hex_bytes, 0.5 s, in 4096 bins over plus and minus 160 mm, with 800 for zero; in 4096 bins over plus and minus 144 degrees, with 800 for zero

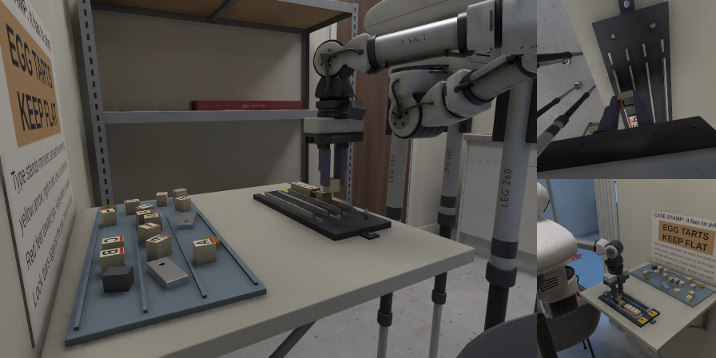R 125 126 620, 0 100 0, -89 0 -46, 25. Base. Camera 194, 0 20 98, 100 2 0

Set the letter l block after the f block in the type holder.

80E7FF8BA800800800D88800800800
